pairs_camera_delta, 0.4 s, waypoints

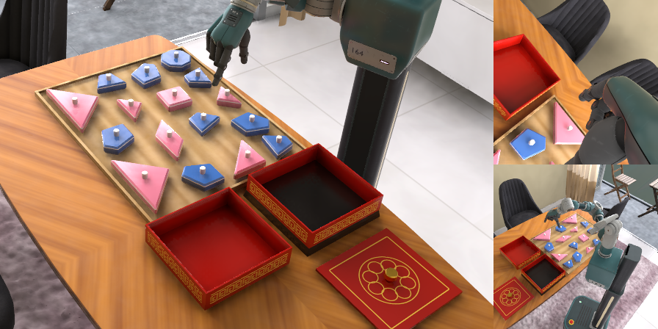R -37 -211 1542, -10 76 65, -53 51 -68, 72, tips 15 -12 123, 16 105 124, 6 44 74, -10 40 66, -21 39 60. Base. Camera 1909, 9 -76 -65

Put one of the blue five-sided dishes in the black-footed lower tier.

position x=-2 y=+3 z=+2 rotation rx=+0.0 ry=+0.0 rz=+0.1 grip=-5 thumb thumb_x=+0 thumb_y=+6 thumb_z=+1 index index_x=+0 index_y=-5 index_z=+1 middle middle_x=+0 middle_y=+0 middle_z=+0 ring ring_x=+0 ring_y=+0 ring_z=+0 little little_x=+0 little_y=+0 little_z=+0
